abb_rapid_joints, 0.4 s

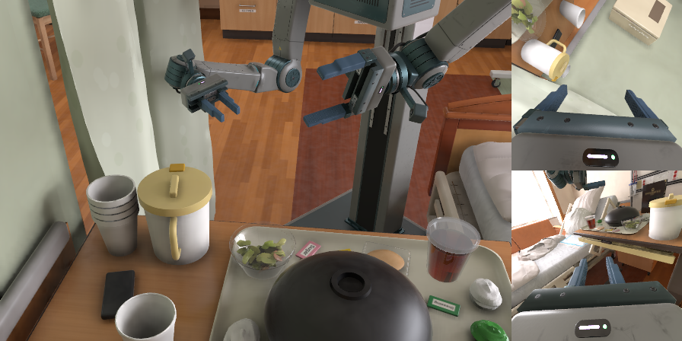R joints 11 -4 99 78 -94 116, 512 -9 932, -1 99 -16, 99 -1 -12, 35. L joints -40 125 129 -43 -58 84, 586 358 1133, 97 -22 -9, 17 39 91, 110. Torso joints 767. Camera 1139 899 1506, -51 -65 -56, -79 62 -1
T_ROB_R: MoveAbsJ [10.7,-3.7,98.5,77.6,-94.2,115.7], vmax, fine, tool0;
T_ROB_R: g_MoveTo 35.4;
T_ROB_L: MoveAbsJ [-39.9,124.8,129.4,-43.1,-57.9,83.8], vmax, fine, tool0;
T_ROB_L: g_MoveTo 110.0;
Set_torso [767.2];

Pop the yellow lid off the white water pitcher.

T_ROB_R: MoveAbsJ [10.9,-3.7,98.4,59.7,-100.1,109.9], vmax, fine, tool0;
T_ROB_L: MoveAbsJ [-29.4,109.9,134.2,-28.6,-50.5,77.1], vmax, fine, tool0;
